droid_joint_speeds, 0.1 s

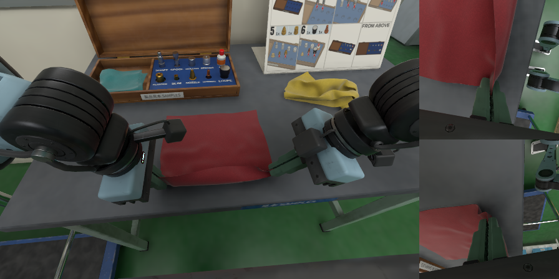R joints 139 63 -98 140 -82 60 164, 384 -149 39, 9 46 -88, -100 0 -10, 2. L joints 137 38 -96 135 -88 73 6, 378 83 23, 8 -21 -97, -100 1 -8, 2. Torso joints 260. Base. Head -4 53. Camera 231 -5 352, 60 -4 -80, -7 -100 0

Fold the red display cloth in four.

[0.00, 0.00, 0.00, 0.01, -0.01, 0.00, 0.00, 0.73, 0.00, 0.00, 0.00, 0.01, 0.00, 0.00, 0.01, 0.73, 0.000, 0.000, 0.000, 0.00, 0.00, 0.00]
